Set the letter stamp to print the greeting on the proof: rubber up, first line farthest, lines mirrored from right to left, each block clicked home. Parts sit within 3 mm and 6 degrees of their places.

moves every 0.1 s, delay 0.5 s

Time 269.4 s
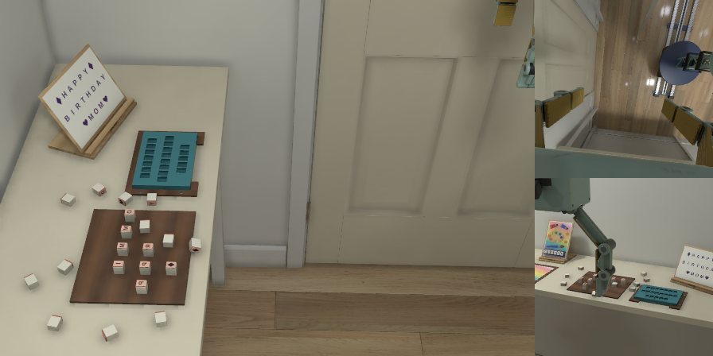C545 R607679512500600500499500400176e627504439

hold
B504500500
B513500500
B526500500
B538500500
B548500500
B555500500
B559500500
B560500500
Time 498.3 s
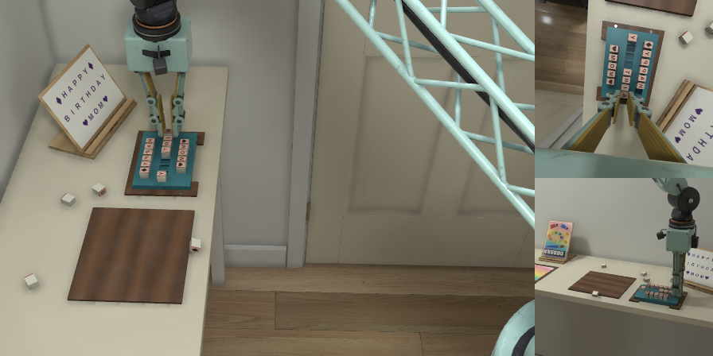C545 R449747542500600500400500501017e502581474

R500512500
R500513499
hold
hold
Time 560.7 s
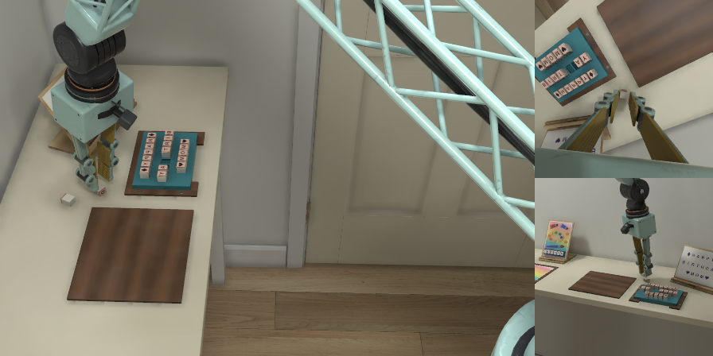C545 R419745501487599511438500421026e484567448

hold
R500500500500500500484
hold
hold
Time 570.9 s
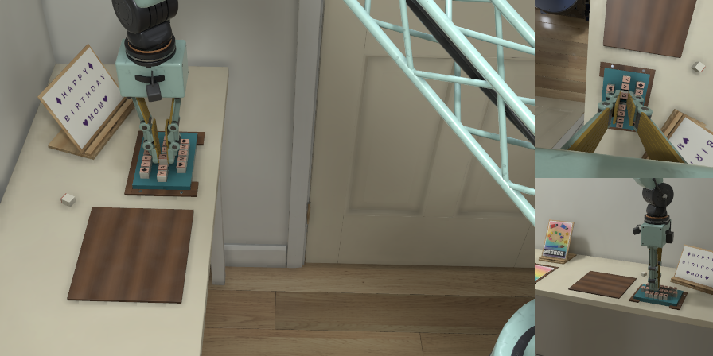C545 R448745520500600500400500501017e498569464

R500504498500501500500
R500504499
R499503500
hold
R500501499
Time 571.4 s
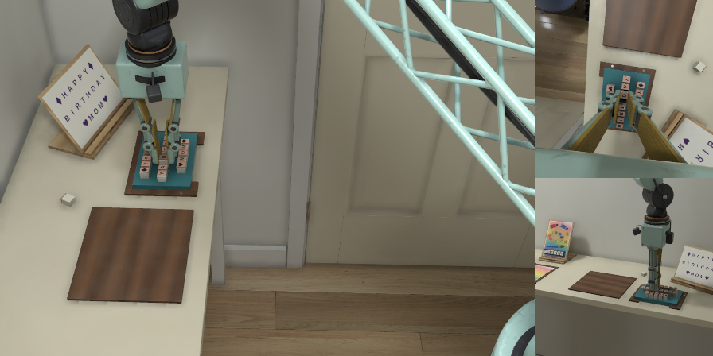C545 R449745520500600500400500501017e498569464

R501501499
R502501500
R501503500
R500505500
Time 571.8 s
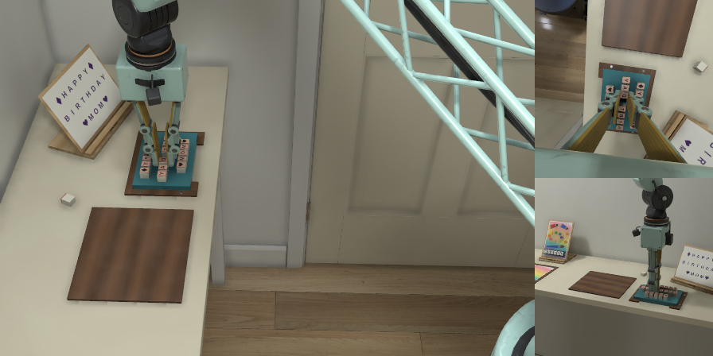C545 R448747520500600500400500502017e498570464

R500510500
R500515500
R500512500
hold
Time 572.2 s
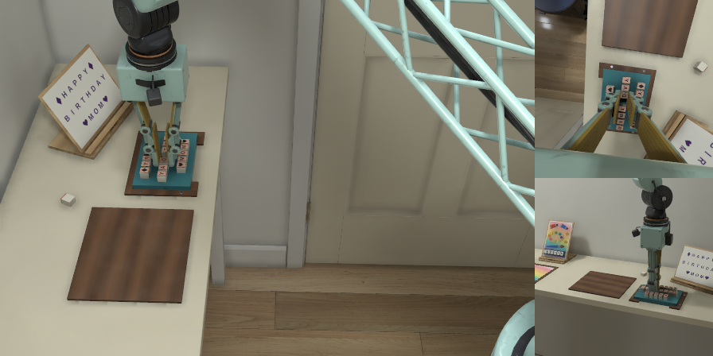C545 R449747520500600500400500502017e498570464

hold
R500507499
R500504499500500500510
R500503499500500500506
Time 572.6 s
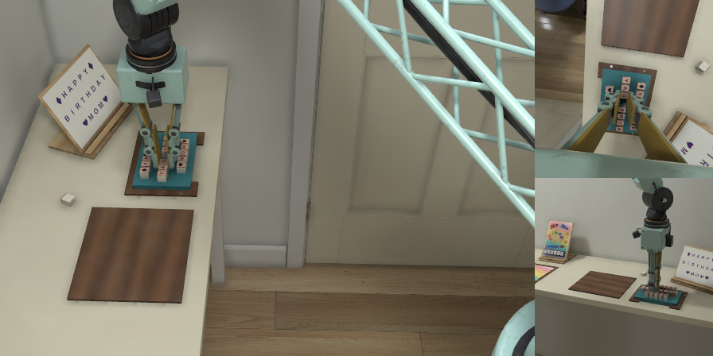C545 R448748520500600500400500502017e497571465

hold
hold
R500503500500500500496
hold
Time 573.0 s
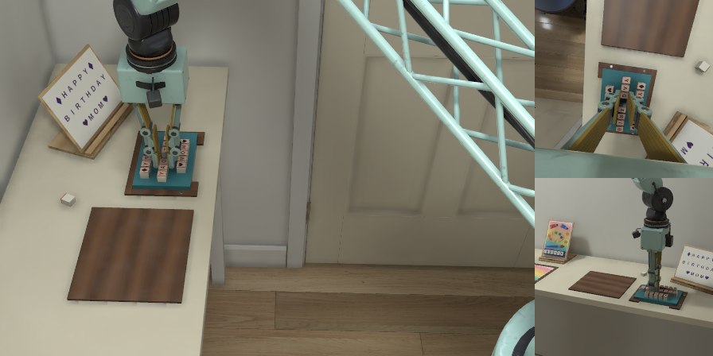C545 R448748520500600500400500502017e497571465

R500502500
R500497500
R499490499
R492483495498502500500
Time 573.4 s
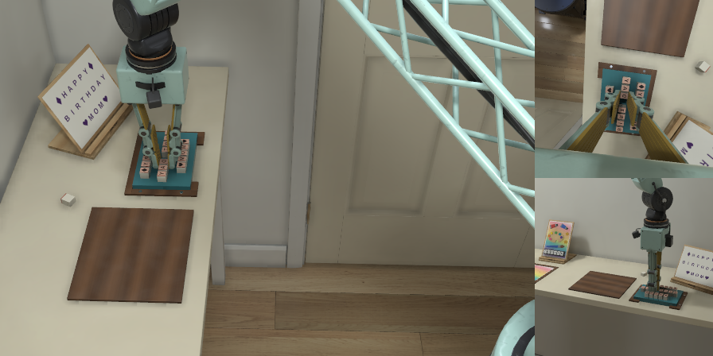C545 R448748520500600500400500502021e497571465

R482480490495505500503
R469487484492509501500
R458494479490512501505
R453500476488513502500
R452500475488513503500
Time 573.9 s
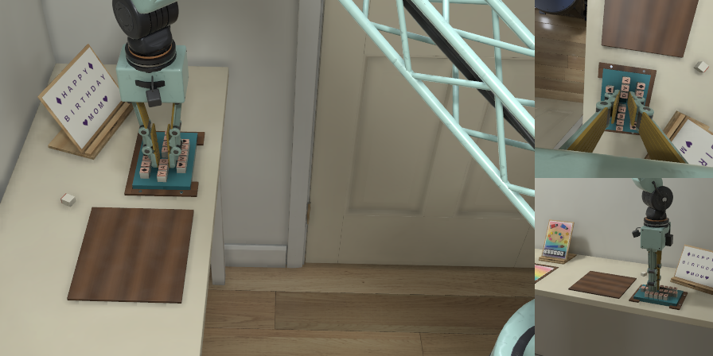C545 R448745519500600500400500502022e498569463

R453499475488513504500
R453499475488513505504
R454501476488513506500
R457502477489513506500
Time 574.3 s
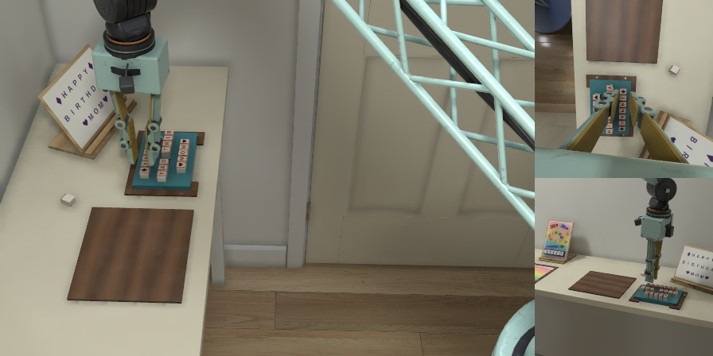C545 R434740512499599489401500516027e492574461

R471506485492509505500
R486509493496504504500
R496508499
R500506500499501502500
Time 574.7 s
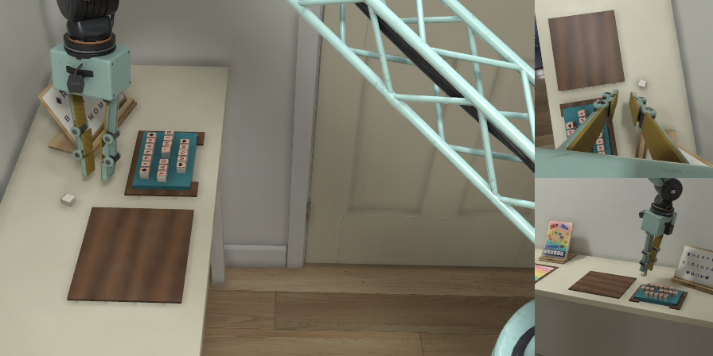C545 R414740501492596474406501535031e485584461

hold
hold
hold
R500511501
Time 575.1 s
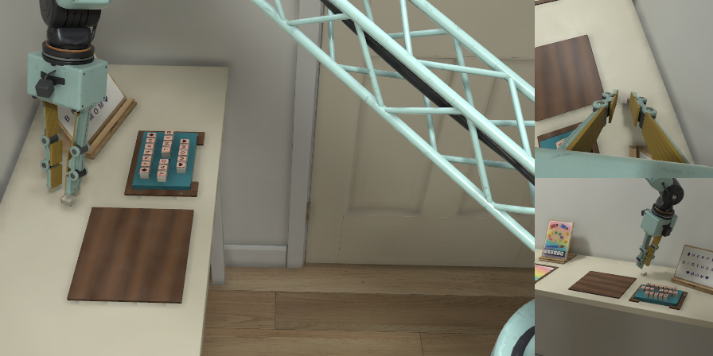C545 R403742496485593467410501544031e483589461

R500521501500500501500
R500521500
R500511500
R500505500
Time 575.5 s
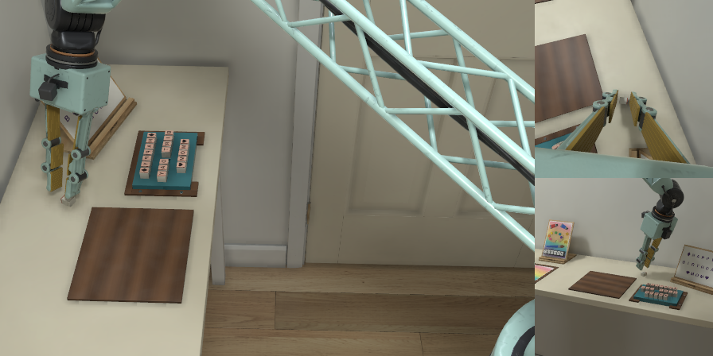C545 R403744496484593467410500545031e483590461

hold
R500501499
R500500500500500500482
R500500500
